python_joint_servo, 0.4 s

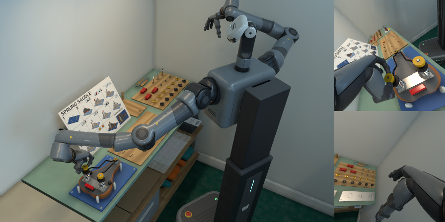R joints 60 87 -32 123 80 -85 53, 551 -253 500, 0 0 -100, 100 0 0, 96, tips 17 -13 122, 29 106 123, 6 107 125, -18 107 121. L joints -12 66 28 51 98 -98 -105, 256 704 134, -1 0 -100, -54 84 0, 10, tips 16 -28 107, 26 -65 108, 6 -45 64, -13 -42 57. Torso joints 759. Base. Camera -789 953 1287, 65 -44 -62, -54 -84 3
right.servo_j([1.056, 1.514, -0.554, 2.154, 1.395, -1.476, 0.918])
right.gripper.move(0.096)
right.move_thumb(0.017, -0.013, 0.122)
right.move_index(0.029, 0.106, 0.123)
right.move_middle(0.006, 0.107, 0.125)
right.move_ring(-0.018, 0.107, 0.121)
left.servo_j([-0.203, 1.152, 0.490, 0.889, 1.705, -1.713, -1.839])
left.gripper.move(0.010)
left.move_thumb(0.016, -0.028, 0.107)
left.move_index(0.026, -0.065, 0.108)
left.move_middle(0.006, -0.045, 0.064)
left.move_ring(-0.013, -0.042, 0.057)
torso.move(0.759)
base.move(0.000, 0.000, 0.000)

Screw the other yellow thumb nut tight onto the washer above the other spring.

right.servo_j([1.057, 1.512, -0.556, 2.150, 1.394, -1.477, 0.916])
left.servo_j([-0.151, 1.168, 0.444, 0.845, 1.684, -1.757, -1.910])
left.gripper.move(0.013)
left.move_thumb(0.016, -0.025, 0.107)
left.move_index(0.026, -0.067, 0.108)
left.move_middle(0.006, -0.044, 0.065)
